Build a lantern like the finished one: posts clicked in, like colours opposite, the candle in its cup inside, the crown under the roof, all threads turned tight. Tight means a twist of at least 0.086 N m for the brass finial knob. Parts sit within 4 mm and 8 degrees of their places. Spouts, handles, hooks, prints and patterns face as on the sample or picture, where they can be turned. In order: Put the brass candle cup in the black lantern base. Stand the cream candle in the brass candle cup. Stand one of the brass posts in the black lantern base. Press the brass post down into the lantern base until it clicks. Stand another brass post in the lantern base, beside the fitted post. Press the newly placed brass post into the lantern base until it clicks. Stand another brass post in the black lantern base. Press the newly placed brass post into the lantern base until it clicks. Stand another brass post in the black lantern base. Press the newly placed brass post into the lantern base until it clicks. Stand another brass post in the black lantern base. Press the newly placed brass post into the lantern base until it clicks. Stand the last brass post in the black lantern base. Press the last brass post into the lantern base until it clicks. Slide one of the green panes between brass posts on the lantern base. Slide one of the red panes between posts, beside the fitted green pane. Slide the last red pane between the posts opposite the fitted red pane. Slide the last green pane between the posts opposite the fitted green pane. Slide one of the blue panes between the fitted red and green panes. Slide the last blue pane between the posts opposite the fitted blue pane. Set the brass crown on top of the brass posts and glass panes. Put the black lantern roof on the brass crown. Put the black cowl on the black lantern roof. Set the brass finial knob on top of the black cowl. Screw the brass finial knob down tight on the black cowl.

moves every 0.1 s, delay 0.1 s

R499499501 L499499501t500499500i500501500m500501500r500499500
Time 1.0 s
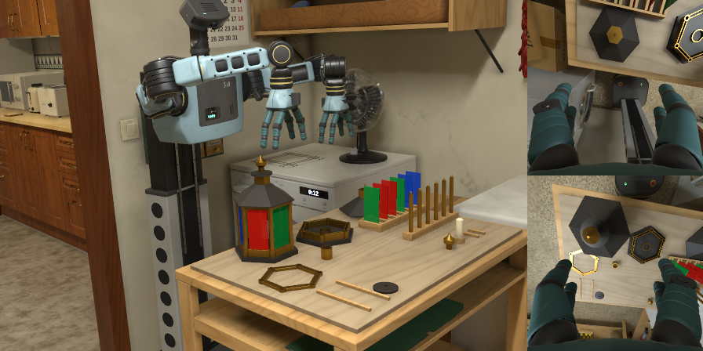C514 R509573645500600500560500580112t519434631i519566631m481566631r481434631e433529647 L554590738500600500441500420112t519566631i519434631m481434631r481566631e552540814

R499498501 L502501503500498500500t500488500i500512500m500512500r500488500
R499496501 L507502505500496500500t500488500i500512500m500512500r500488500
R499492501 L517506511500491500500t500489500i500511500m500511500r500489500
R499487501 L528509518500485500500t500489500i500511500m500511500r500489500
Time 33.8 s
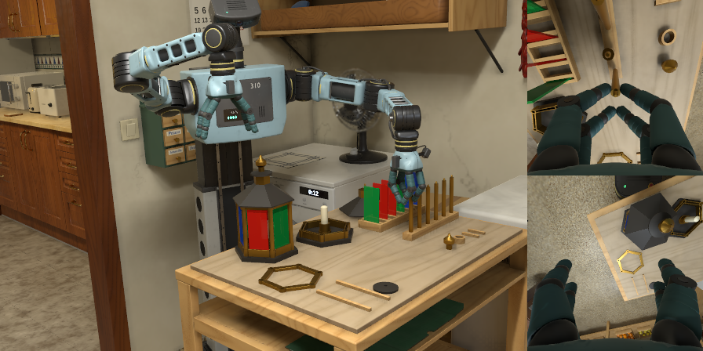C514 R474560619500600500591500542112t519434631i519566631m481566631r481434631e410525658 L591620654500600500556500417010t519514631i519487631m481494632r481508632e586558731

Lt500493497i500510496m500509495r500491495
Lt500490496i500515493m500515492r500486492
Lt500489496i500516493m500515492r500485492
Lt500490496
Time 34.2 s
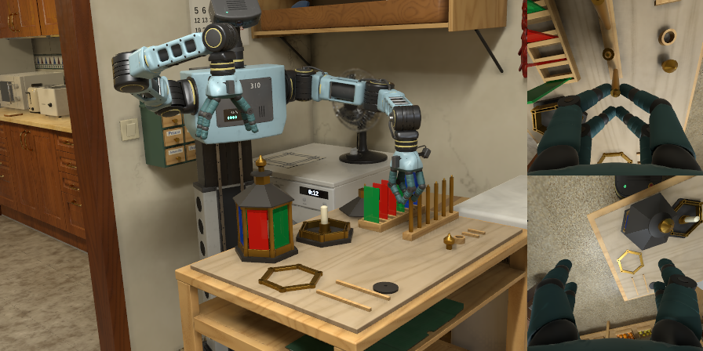C514 R474560619500600500591500542112t519434631i519566631m481566631r481434631e410525658 L591620654500600500556500417006t519512630i519489631m481496630r481507630e586558731

L500498501i500516493
L499490501
L498479501
L493460502
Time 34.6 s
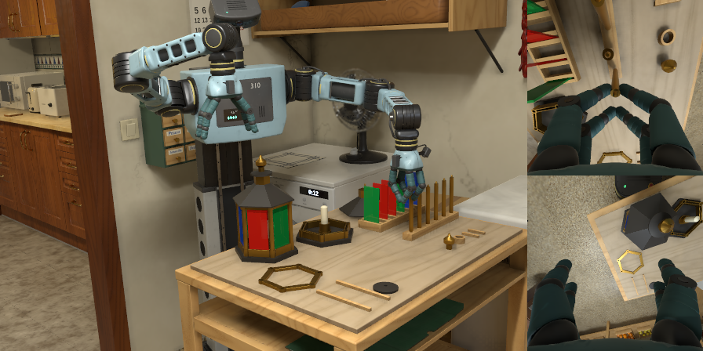C514 R474560619500600500591500542112t519434631i519566631m481566631r481434631e410525658 L591618654500600500556500417006t519511630i519489631m481496630r481507630e586558731

L484444503
L466439506e502474499
L448445508
L431460510500501500500
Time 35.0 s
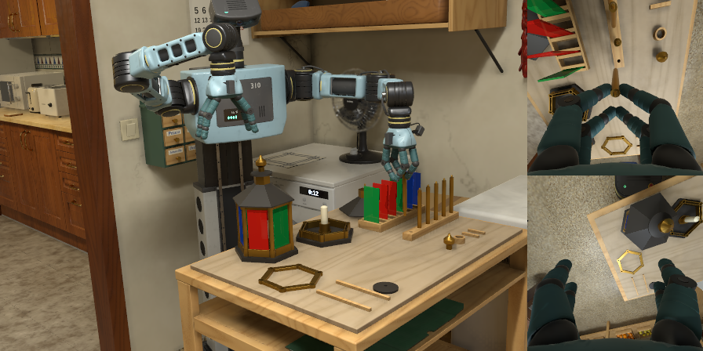C514 R474560619500600500591500542112t519434631i519566631m481566631r481434631e410525658 L584601654500600499556500417006t519511630i519489631m481496630r481507630e587552731

L421476511
L415487512
L413493512501501500500
L412495513
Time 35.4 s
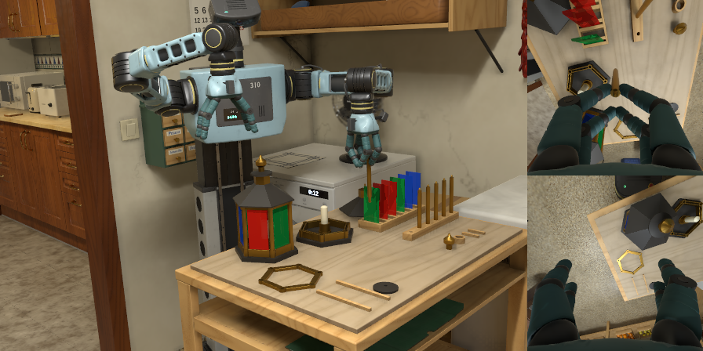C514 R474560619500600500591500542112t519434631i519566631m481566631r481434631e410525658 L555593657501600499556499417006t519511630i519489631m481496630r481507630e584547728

L412497513
L414505513500501501500
L419515512
L435533510500501501500
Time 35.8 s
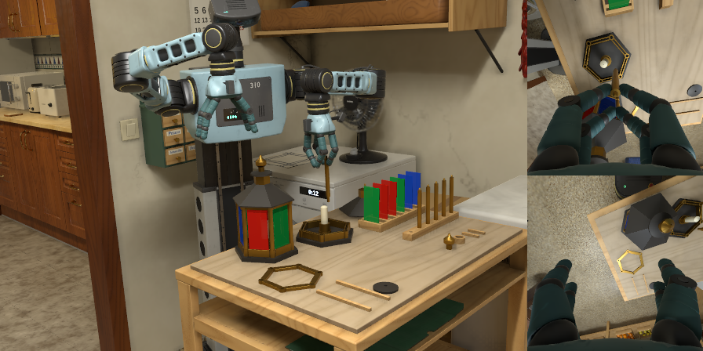C514 R473560619500600500591500542112t519434631i519566631m481566631r481434631e410525658 L530593660501600500555499416006t519511630i519489631m481496630r481507630e578547721

L453547508
L474547505
L488538504
L496523503
